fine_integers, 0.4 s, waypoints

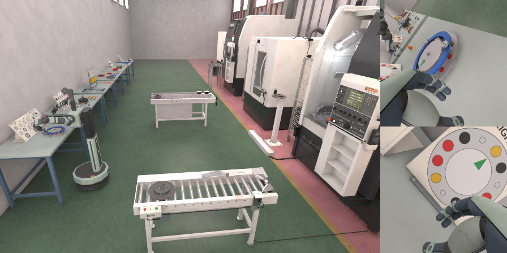R 617 -452 940, 0 0 -100, 100 0 0, 35, tips 13 15 105, 20 63 105, 5 63 106, -8 34 56. L 428 189 969, 0 -1 -100, -1 100 -1, 35, tips 12 -16 104, 20 -63 105, 5 -63 105, -8 -34 55. Base. Camera -1188 3060 2307, -12 -91 -41, -99 12 1
61675,-45240,93989,-22238,-22136,-43,3517,1287,1546,10465,2012,6316,10543,486,6328,10570,-823,3384,5558,42787,18946,96895,102,-31366,80,3482,1208,-1560,10427,1977,-6293,10548,542,-6310,10542,-826,-3360,5545,0,0,0

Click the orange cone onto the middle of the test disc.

61428,-45613,93789,-22271,-22099,-126,3505,1294,1454,10461,2009,6345,10542,488,6322,10573,-825,3382,5469,42540,18573,97095,101,-31380,8,3483,1221,-1474,10427,1971,-6306,10567,526,-6342,10562,-828,-3359,5555,-2295,-7557,-14
